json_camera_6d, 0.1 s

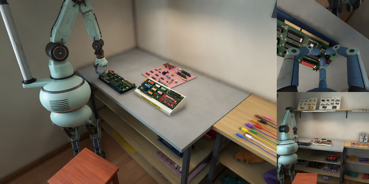R -278 -140 1618, 6 83 55, -63 -40 67, 19, tips 0 -17 132, 16 8 133, -16 8 133. Base. Camera 805, -6 -83 -55
{"arm": {"position": [-0.278, -0.140, 1.618], "rotation": [-0.776, 0.386, -0.499, -0.628, -0.398, 0.669], "gripper": 0.019, "thumb": [0.000, -0.017, 0.132], "index": [0.016, 0.008, 0.133], "middle": [-0.016, 0.008, 0.133]}, "base": [0.000, 0.000, 0.000]}

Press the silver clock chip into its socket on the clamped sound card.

{"arm": {"position": [-0.281, -0.142, 1.619], "rotation": [-0.776, 0.385, -0.500, -0.628, -0.398, 0.668], "gripper": 0.020, "thumb": [0.000, -0.018, 0.132], "index": [0.016, 0.009, 0.133], "middle": [-0.016, 0.009, 0.133]}, "base": [0.000, 0.000, 0.000]}
